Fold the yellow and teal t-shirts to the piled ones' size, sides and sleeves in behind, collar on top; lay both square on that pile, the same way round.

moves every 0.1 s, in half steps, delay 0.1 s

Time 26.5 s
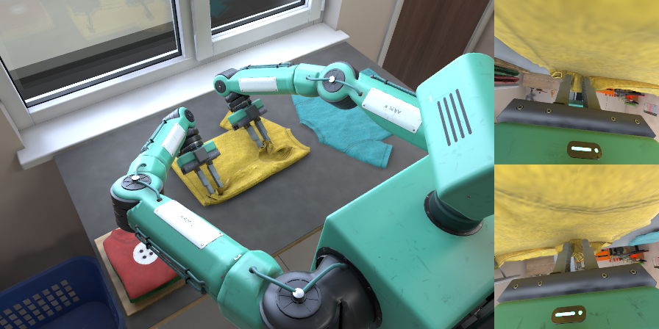C550 R521723459551564442575500566020e565653442 L487724414549553431582500558021e453664363

R490494515511500511500 L486494518507500505500e513478519
R490496515511500511500 L486494520509500505500e512480517
R490496517511500511500 L486496520509500505500e514488516
R488494516513500510515e504500503 L484494518509500507515
R488486514513500510500e515494510 L484486518513500508500
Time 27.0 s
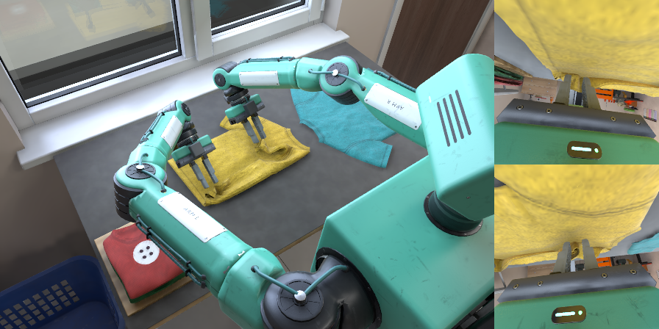C550 R517722464545574449575500566020e566649443 L483723419547559434582500558021e454659366

R489478511514502512500e520484517 L486476516516500512500
R491472511514502512500e525478519 L486470514518500514500
R489468511516500512500e522474513 L486468516520500514500
R489474511516500512500e518480512 L486472516520500512500
R488472514514500512500e515476508 L486470516518500512500
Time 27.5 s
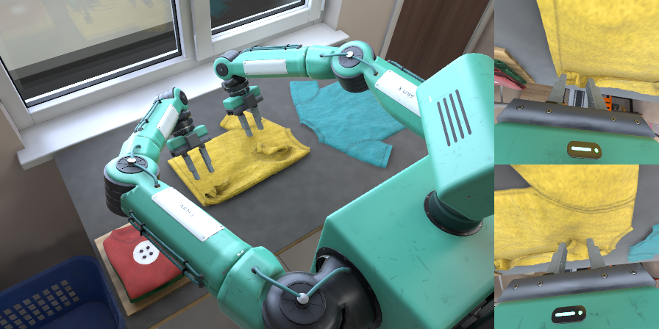C550 R513717468536584459575500566035e573643449 L478718424539573444582500558036e451651364

R489474511514500512500e511474507 L486472516518500514500
R489472511514500512500 L486472516518500514500
R489474511514500512500 L486472514518500512500
R489470511514500512500 L486470516518500512500
R495482505 L493482509511500509500
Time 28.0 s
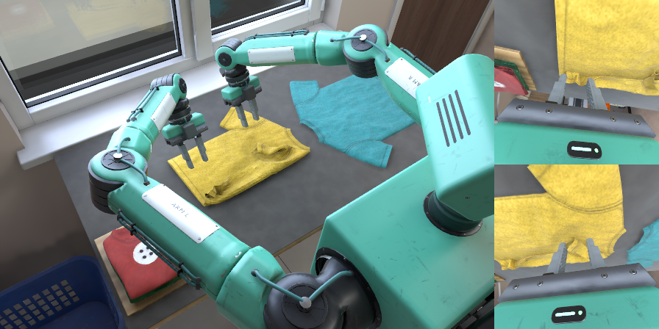C550 R510710472526592471575500566035e578634452 L474710429530585457582500558036e447643361

R500494500503500504500
hold
hold
hold
hold
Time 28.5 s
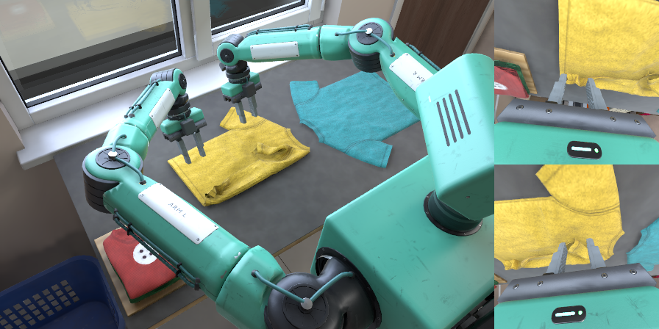C550 R509708472522594474575500566035e580631452 L473708430527588461582500558036e446641360

R502498500
hold
R502498500
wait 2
L520502471500500500495
L539508446
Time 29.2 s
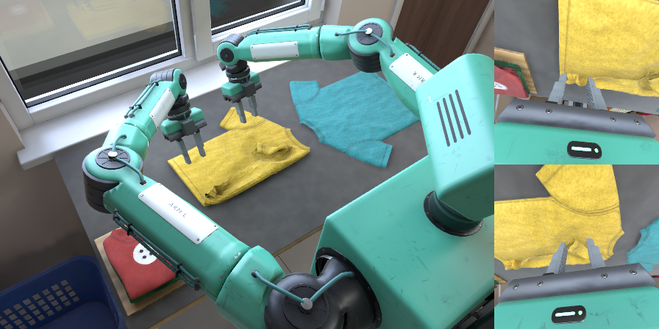C550 R509708473522594474575500566035e580631452 L473708430527588461582500558036e446641359

L546510435e473498463
L546508435e475498463
L546508435e477498465
L545512440
L534518455
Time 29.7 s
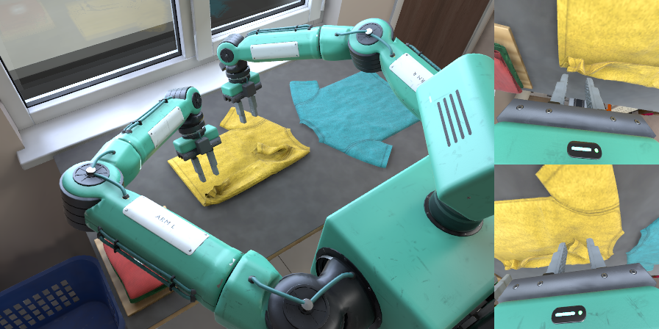C550 R509708472522594474575500566035e580631452 L484711414527588462582500558031e439640349

R502498498 L522526471
L514530480
L512530484
L509532489
L503532496500500500506
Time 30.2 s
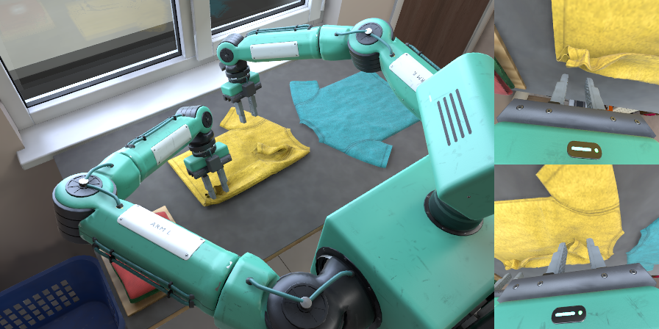C550 R509708473522594474575500566035e580631452 L490718406527588462582500558031e437643346

L495522509
L488510518
L486502520e510500517
L484500518
L484498520
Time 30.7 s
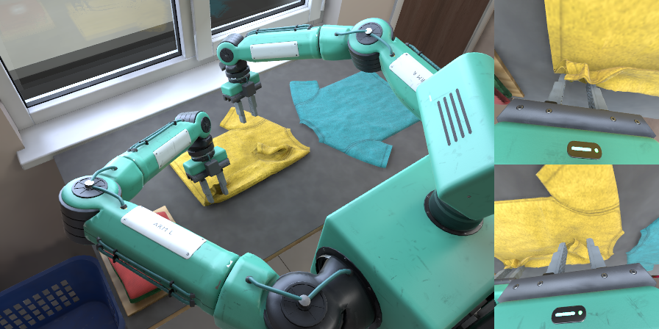C550 R509708473522594474575500566035e580631452 L488724409527588461582500558037e438646348

R502500500500498500493 L486500520500500500510
R499500504500486502500 L483500520
R497502508499474506500 L481500521
R495502509499468508500 L481498521
R495502511499466506500 L481498521
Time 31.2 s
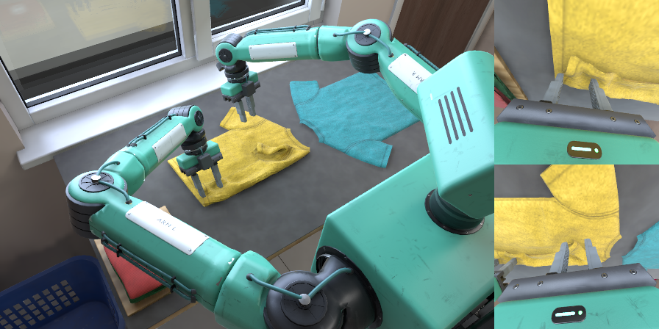C550 R508709474523594476568502573028e579632452 L483724414527588461582500558047e440647350

R493502511501466506500 L479498521
R495502511501468508500 L479496523502502502490
R497502510499468508500 L479484523506506503490
R497502510499468508500e485508492 L481472525511512507500
R495502511499466506500e482506488 L479466525511516509504e506472515
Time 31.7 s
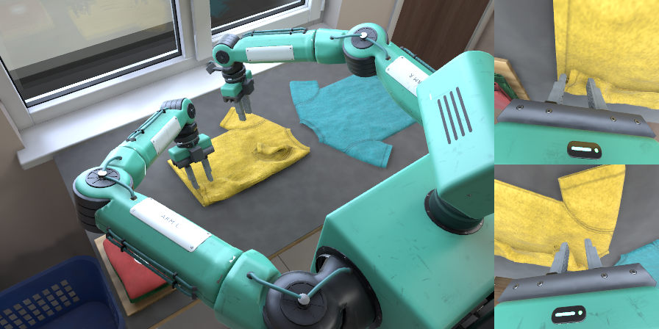C550 R506710477523596482543506590028e577634451 L477723421526589462583500556037e442647353

R495500511499468506500 L481466523511516507500
R497498506501482504500 L488476516509510505500
R502502500500494502500 L496496503
hold
hold
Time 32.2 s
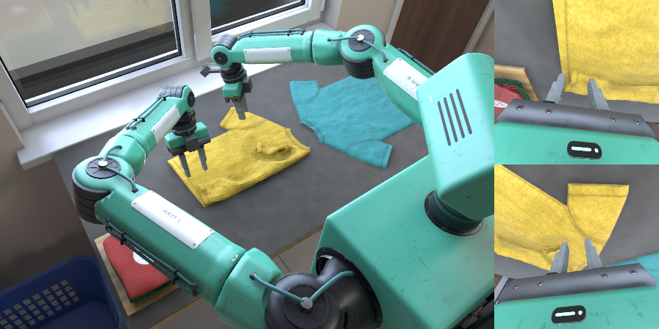C550 R505711479523596487522508597028e575634450 L473717425518593467588500547041e443642355

R502498498
hold
hold
R499500504500486502500 L495498505504514499484
R497502508501472506500 L487496512508528497500
R495502511499468508500 L486496514510536497500
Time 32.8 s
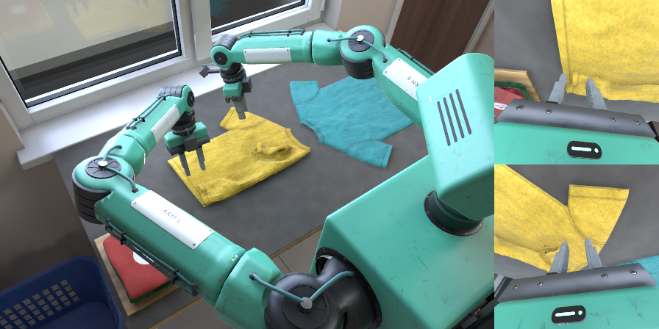C550 R504711480522597488515509598028e575634450 L471717426516593468591499541025e443642355

R496502513499468508500 L486496514510536499500
R495502511499466506500 L486498516510534499500
R495502511499466506500 L484498516510534499500
R495502511499468508500 L484498514510536499500e507496509
R497502510501468508500 L486496514510534499500
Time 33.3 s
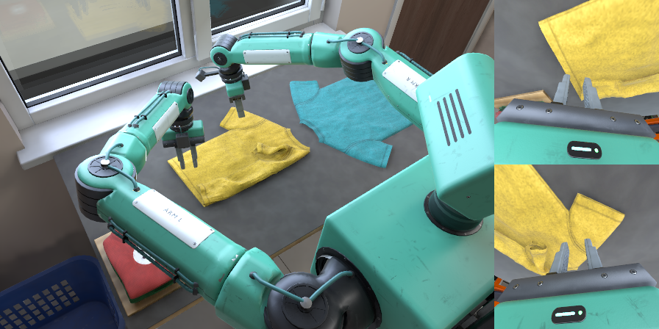C550 R502712483519598493484510598028e575636450 L467717431508596472599494509025e444642356

R497502510501468508500 L486496514510534499500
R495502511499468508500e492508497 L486496514510534499500
R493502511499468508500e492510497 L484496514510534499500
R495502511499466506500e491510495 L484496514512534496500
R495502511499466506500 L486496514512534496500
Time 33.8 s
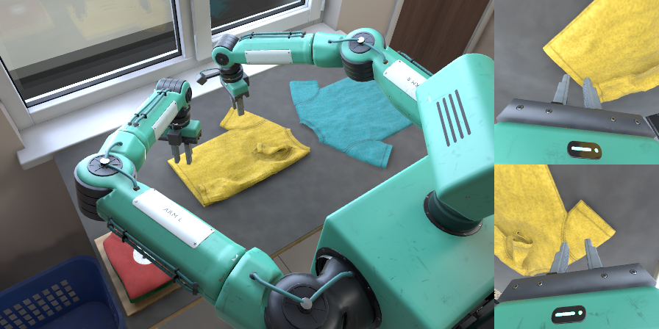C550 R500713487513599497455509589028e576637451 L462717435502598480597493476025e444641356

R495502511499468508500 L486498514510534499500
R495504511499468508500 L484498514510536499500
R497504510501468508500 L484496514510536499500
R495502511501468508500 L484496514510534499500e500502500
R495500511499466508500 L486496514510534499500
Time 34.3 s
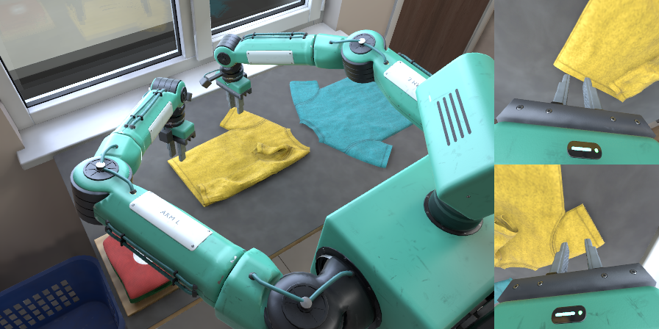C550 R498715490508600500429505571028e577638451 L458716439500599489584494446025e442642354

R495502511499466506500 L486496514510534499500
R495502511499468506500 L486498516510534497500
R495502511499468508500 L484498514510534497500
R497504510499470508500 L485498512510532499500
R499502506501482504500 L493496507508520499500
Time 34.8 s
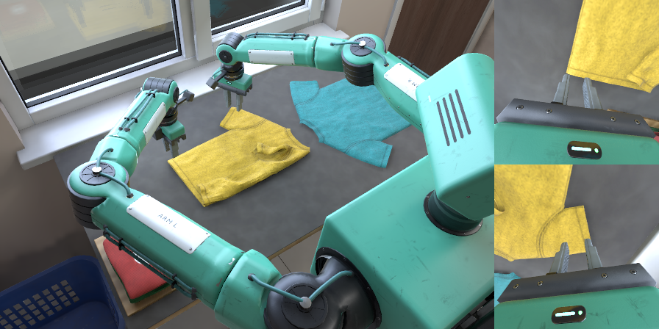C550 R496716493501600500411501545028e578641452 L453716443500600498562498422025e441643353

Le505496505
hold
hold
hold
hold
R502508498e485508492 L502510500
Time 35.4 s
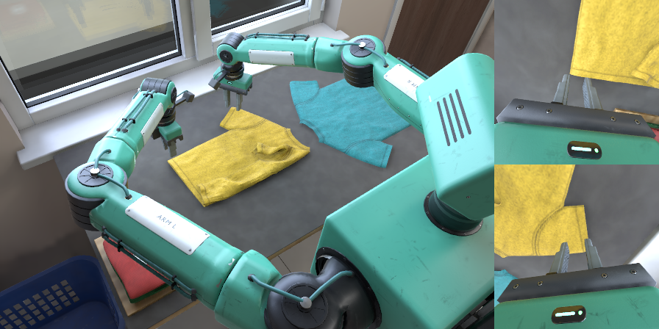C550 R496716494500600500409500541028e577642452 L452716444500600500558500418025e441643352

R500522498 L504522499
R498528498 L506530499
R498530500 L504530499
R496528501 L504528499
R498526498 L504524499
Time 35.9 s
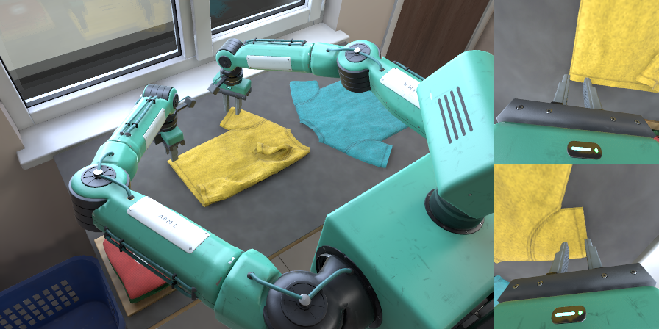C550 R495722494500600500409500541028e575645450 L453722444501600500558500418025e441646353

R502518498 L504518499
R504510499 L504510499
R504506497 L504506497
R502506498 L502506498
R504508497 L502508498
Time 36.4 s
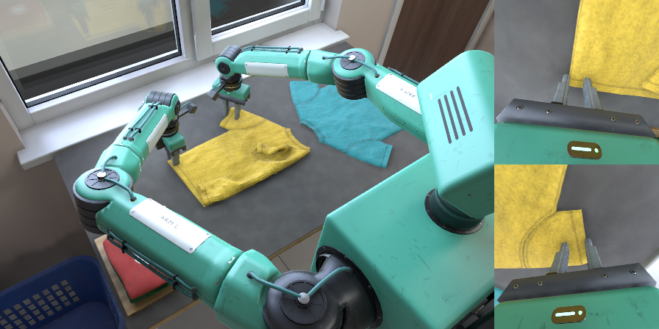C550 R495727495500600500409500541028e573649449 L453727444500600500558500418025e442648353

R504510497 L502508500
R504512497
hold
hold
R504508497
R504504497498498500494
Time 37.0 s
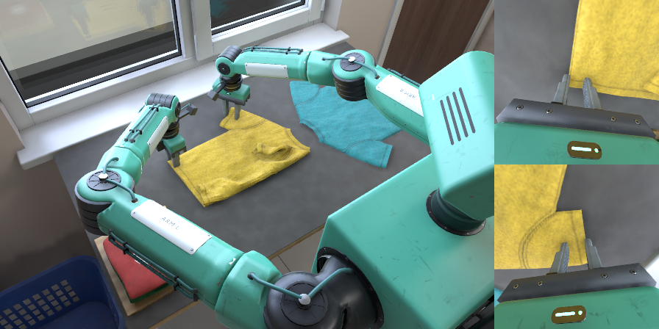C550 R494727495500600500409500541028e573650448 L453728444500600500558500418025e442649354

hold
R507504495500500500496 L502502500500500500494
L502502498
R507504495500500498497 L504502497500500502493
R509504495 L503502496
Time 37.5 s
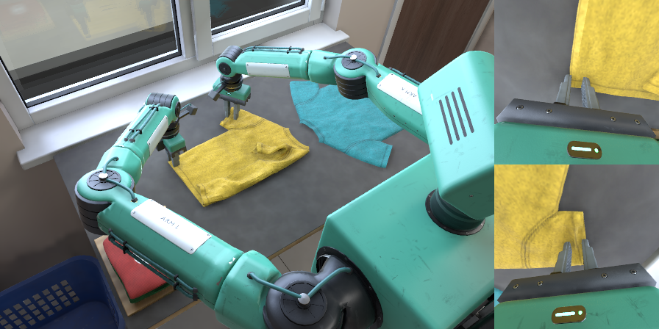C550 R495727494499600500409499540018e574649449 L454728444501600500558499418019e442649354

R509504495500500500495 L503502496500500500497
L503502496
R508504497498500500494 L503502496500500500494
R509504495498500500494 L505502493500500500494
R511504494500500500500 L505502491500500500495
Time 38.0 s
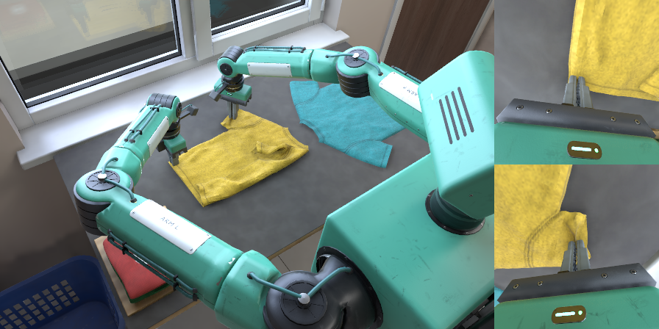C550 R496727494500600500409500541002e576649450 L454728443500600500558500418002e442649353

hold
R507504495 L503502496
hold
hold
hold
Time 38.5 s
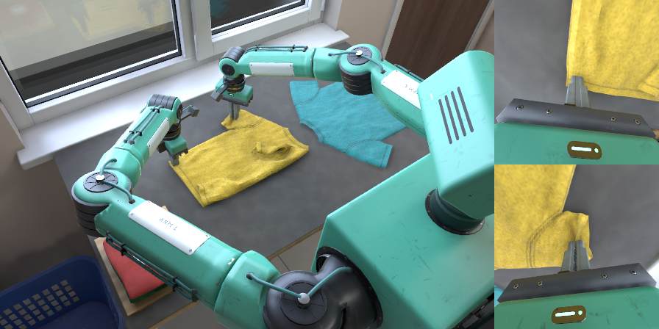C550 R497727493499600500409499540002e577648452 L455728442500600500557500418000e441649352

R504498497500500498513 L502488498
R504494497 L500474500500502500540
R502490500 L500476502499514496540e503490504
R502486500500500500526e487494494 L504486501499526494540
R502486500 L504494501499534492525
R502484498 L504492501499536492500
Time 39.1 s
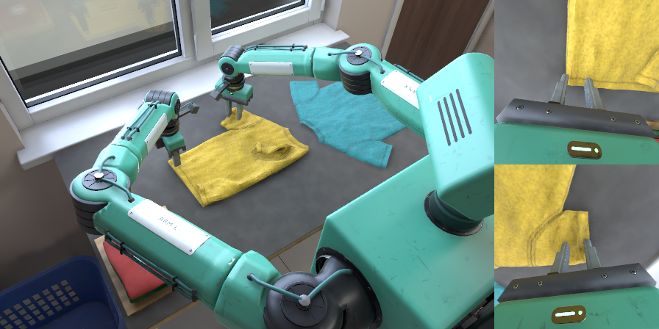C550 R497726493500600500409500540036e577647451 L455725443502600499549498413040e441647352

R502486498 L504494499499534492500
R502486500 L504494501499534492500
R502486498 L504496501499534492500
R502488498 L504496501497534492500
R502492498 L504496501497534492500e514506516
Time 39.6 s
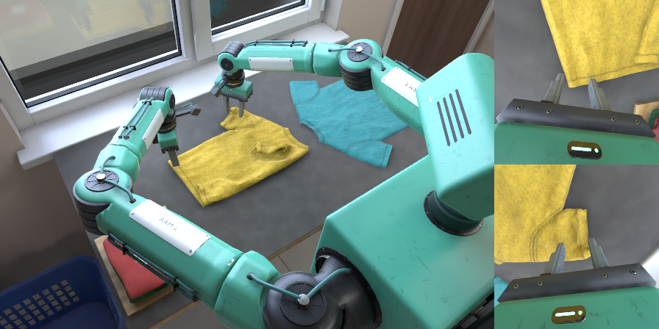C550 R496722494500600500409500540041e577644451 L455723443510599496518495402044e442649354

L504494501499534492500
R504498497 L504494501499534492500
L504494499499534492500
L504494501499534492500
L504494501499534492500
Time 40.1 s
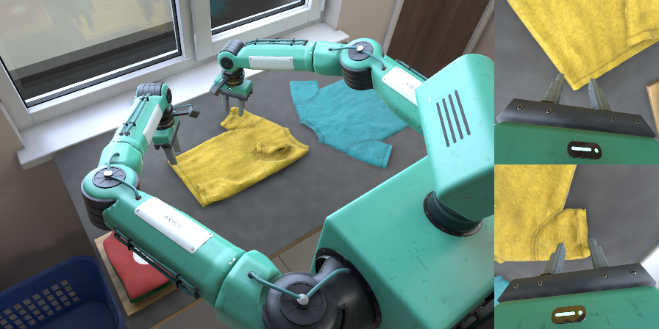C550 R496721494500600500409500540041e577644452 L456722444516598491485493401044e444650357

L504496501499534492500e519502522
L504496499499534492500
L504494501499534492500
L506494501497536492500
L504494501497536492500
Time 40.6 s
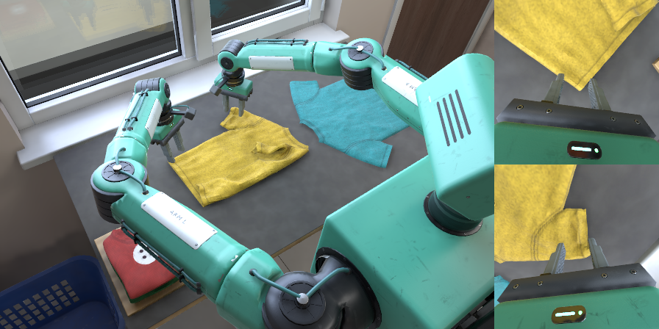C550 R496721494500600500409500540041e577644452 L456721445519597484455494411044e448651361

L504494499499534492500
L504494499499534492500
L504494501499534492500
L504494501499534492500
L504496501499532492500
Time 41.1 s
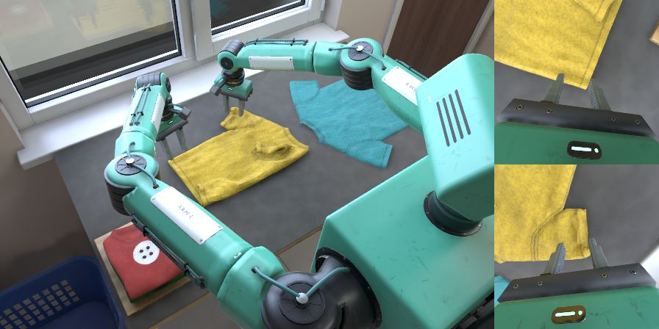C550 R496721494500600500409500540041e577644452 L457720446520595476428498431044e453652366

L502496500499520496500
hold
hold
hold
R505504493 L504508497e509502509
